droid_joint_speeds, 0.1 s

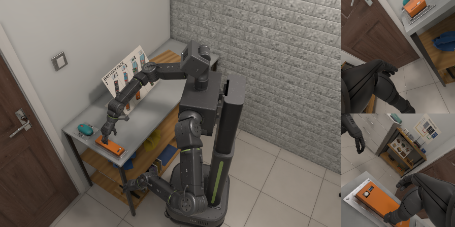R joints 77 10 -97 75 80 -40 -2, 532 115 856, 3 0 -100, 35 94 1, 64, tips 13 1 105, 20 77 105, 5 77 105, -8 34 55, -18 32 50. L joints -37 58 -5 123 13 -42 49, 331 331 731, 0 0 -100, -100 0 0, 81, tips 13 10 103, 18 -89 104, 3 -89 105, -11 -90 102, -24 -88 86. Torso joints 711. Base. Camera -36 969 2116, 16 -66 -74, -97 -23 -1

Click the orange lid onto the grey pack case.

[0.02, 0.02, -0.01, 0.08, -0.05, -0.01, 0.09, 0.21, 0.000, 0.000, 0.000, 0.000, 0.000, 0.000, 0.000, 0.000, 0.000, 0.000, 0.000, 0.000, 0.000, 0.000, 0.000, 0.00, 0.00, 0.00, 0.00, 0.00, 0.00, 0.00, 0.00, 0.000, 0.000, 0.000, 0.000, 0.000, 0.000, 0.000, 0.000, 0.000, 0.000, 0.000, 0.000, 0.000, 0.000, 0.000, 0.000, 0.000, 0.000, 0.00]
